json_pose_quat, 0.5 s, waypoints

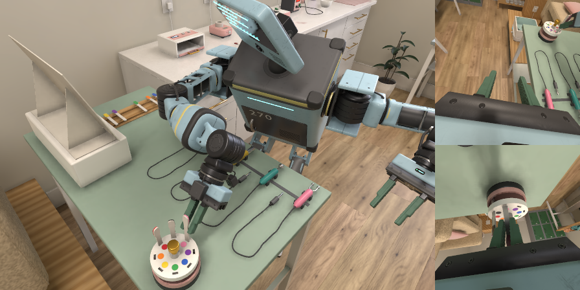R 698 14 111, 67 -9 -74, 11 99 -2, 11. L 475 401 172, 69 -32 -65, -43 -90 0, 47. Base. Camera 1007 271 685, -67 -39 -63, -50 86 0
{"right": {"position": [0.698, 0.014, 0.111], "rotation": [0.362, 0.048, 0.930, -0.031], "gripper": 0.011}, "left": {"position": [0.475, 0.401, 0.172], "rotation": [0.090, 0.886, -0.201, 0.407], "gripper": 0.047}, "base": [0.000, 0.000, 0.000]}

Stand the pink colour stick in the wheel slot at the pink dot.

{"right": {"position": [0.698, 0.011, 0.085], "rotation": [0.363, 0.032, 0.931, -0.025], "gripper": 0.000}}
